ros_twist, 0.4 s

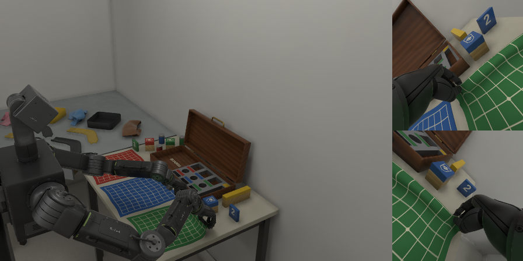R 649 -162 40, 1 0 -100, 100 0 1, 0, tips 14 43 100, 18 51 106, 2 47 104, -10 43 102, -23 45 92. L 651 47 40, 0 0 -100, -100 0 0, 0, tips 13 -44 100, 20 -50 105, 3 -45 104, -10 -42 102, -23 -43 92. Base. Camera -66 -1170 1048, 50 76 -42, 84 -54 2

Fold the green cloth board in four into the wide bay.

right_twist: {linear: {x: -0.051, y: 0.000, z: 0.055}, angular: {x: 0.00, y: -0.10, z: 0.02}}
right_gripper: {position: 0.000}
right_thumb: {thumb_x: 0.000, thumb_y: 0.000, thumb_z: 0.000}
right_index: {index_x: -0.002, index_y: -0.003, index_z: 0.001}
right_middle: {middle_x: 0.000, middle_y: 0.000, middle_z: 0.000}
right_ring: {ring_x: 0.000, ring_y: -0.003, ring_z: 0.000}
right_little: {little_x: 0.000, little_y: -0.002, little_z: 0.000}
left_twist: {linear: {x: -0.050, y: 0.001, z: 0.058}, angular: {x: 0.00, y: -0.11, z: 0.00}}
left_gripper: {position: 0.000}
left_thumb: {thumb_x: 0.000, thumb_y: 0.000, thumb_z: 0.000}
left_index: {index_x: 0.000, index_y: 0.000, index_z: 0.000}
left_middle: {middle_x: 0.000, middle_y: 0.000, middle_z: 0.000}
left_ring: {ring_x: 0.000, ring_y: 0.000, ring_z: 0.000}
left_little: {little_x: 0.000, little_y: 0.000, little_z: 0.000}
cmd_vel: {linear: {x: 0.000, y: 0.000}, angular: {z: 0.000}}
